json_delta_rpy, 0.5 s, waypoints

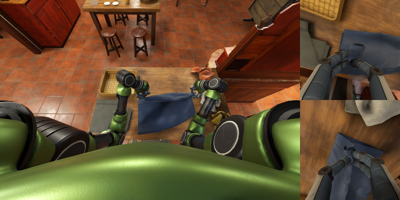R 451 -337 915, 0 0 -100, -86 -50 0, 0, tips 0 -5 145, 12 11 146, -12 11 146. L 401 48 984, 0 0 -100, 20 -98 0, 0, tips 0 7 144, 12 -7 146, -12 -6 146. Base. Head 0 66. Camera 93 -1 1608, 41 0 -91, 0 -100 0

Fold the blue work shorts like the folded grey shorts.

{"right": {"position": {"x": -45.7, "y": -0.1, "z": -11.1}, "rotation": {"roll": 0.0, "pitch": 0.2, "yaw": 0.0}, "thumb": {"thumb_x": 0.0, "thumb_y": 31.7, "thumb_z": -22.7}, "index": {"index_x": 0.0, "index_y": -25.7, "index_z": -13.1}, "middle": {"middle_x": 0.0, "middle_y": -25.2, "middle_z": -13.1}}, "left": {"position": {"x": -84.1, "y": -0.3, "z": -23.0}, "rotation": {"roll": -0.4, "pitch": 0.2, "yaw": -7.8}, "thumb": {"thumb_x": 0.0, "thumb_y": -31.3, "thumb_z": -21.0}, "index": {"index_x": 0.0, "index_y": 26.0, "index_z": -14.7}, "middle": {"middle_x": 0.0, "middle_y": 23.1, "middle_z": -13.2}}, "head": {"pan": 0.1, "tilt": 0.0}}
